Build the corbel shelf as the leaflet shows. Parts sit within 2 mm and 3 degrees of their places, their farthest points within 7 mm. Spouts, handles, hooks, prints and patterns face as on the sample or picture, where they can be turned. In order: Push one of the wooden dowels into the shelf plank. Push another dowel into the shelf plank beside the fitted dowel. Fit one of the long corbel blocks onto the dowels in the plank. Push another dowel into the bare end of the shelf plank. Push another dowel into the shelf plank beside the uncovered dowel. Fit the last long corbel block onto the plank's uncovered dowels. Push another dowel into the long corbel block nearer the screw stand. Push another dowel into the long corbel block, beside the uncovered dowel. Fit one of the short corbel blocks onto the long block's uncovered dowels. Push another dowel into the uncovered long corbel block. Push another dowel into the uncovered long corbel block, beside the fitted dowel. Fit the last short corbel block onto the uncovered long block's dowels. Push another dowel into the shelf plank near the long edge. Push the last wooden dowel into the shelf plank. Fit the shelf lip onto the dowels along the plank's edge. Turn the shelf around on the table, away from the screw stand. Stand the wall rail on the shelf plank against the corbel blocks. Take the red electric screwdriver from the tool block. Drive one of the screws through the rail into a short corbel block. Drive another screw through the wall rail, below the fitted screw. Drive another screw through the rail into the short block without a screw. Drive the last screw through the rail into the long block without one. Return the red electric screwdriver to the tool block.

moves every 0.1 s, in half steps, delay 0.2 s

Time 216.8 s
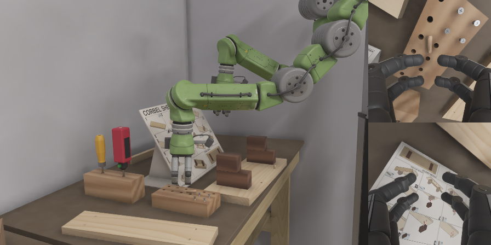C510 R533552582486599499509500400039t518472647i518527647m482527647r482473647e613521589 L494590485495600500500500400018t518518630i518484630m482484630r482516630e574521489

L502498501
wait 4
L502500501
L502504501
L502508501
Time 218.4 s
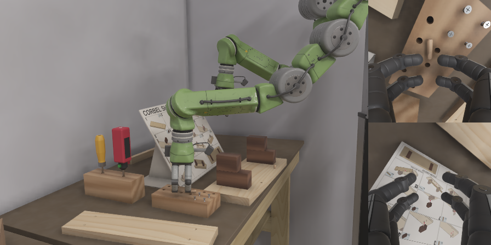C510 R533552582486599499509500400039t518472647i518527647m482527647r482473647e613521589 L493596485495600500500500400019t518518630i518483631m482483631r482517631e573521489

L502500501
hold
hold
hold
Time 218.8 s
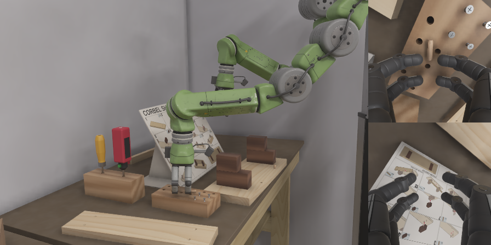C510 R533552582486599499509500400039t518472647i518527647m482527647r482473647e613521589 L493596485495600500500500400019t518518630i518483631m482483631r482517631e573521489

hold
L503502499
L504506500499502502500
L504508501
L502506501
L502504501
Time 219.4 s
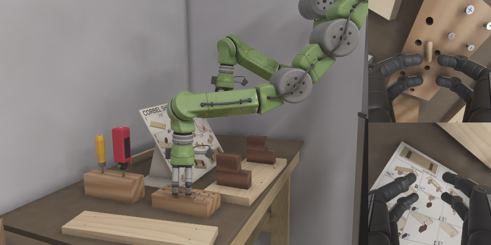C510 R533552582486599499509500400039t518472647i518527647m482527647r482473647e613521589 L494597485494600500499500400019t518518630i518483631m482483631r482517631e573521489

hold
hold
Lt500495501i500504501m500505500r500495500
hold
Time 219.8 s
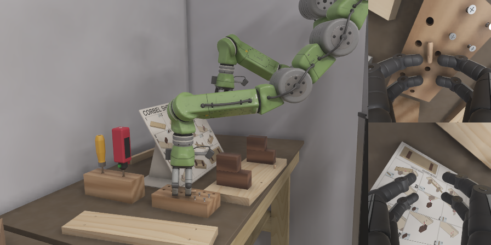C510 R533552582486599499509500400039t518472647i518527647m482527647r482473647e613521589 L494598485494600500499500400019t518518630i518483630m482483631r482517631e573521489

Li500504501m500505500r500495500
Lt500497500i500505500m500505500r500495500
Lt500497500i500505500m500505500r500495500
Lm500505500r500495500
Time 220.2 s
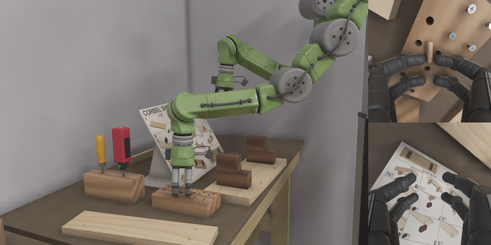C510 R533552582486599499509500400039t518472647i518527647m482527647r482473647e613521589 L493598485494600500499500400010t518513630i518487630m482487631r482513631e573521489

Lt500497501i500504501m500505500r500495500
Lt500502501i500499501m500505500r500495500
Lt500500499i500502499m500502498r500498498
Lt500499498i500505497m500504497r500496497
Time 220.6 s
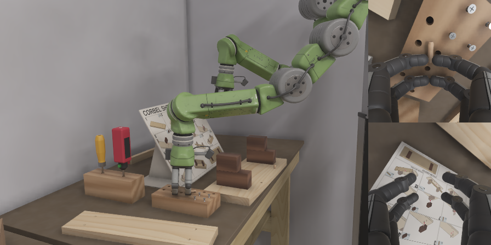C510 R533552582486599499509500400039t518472647i518527647m482527647r482473647e613521589 L493598485494600500499500400004t518510630i518490631m482493631r482507631e573521489

hold
Lt500496499m500505497r500495497
Li500504499
Lr500496498
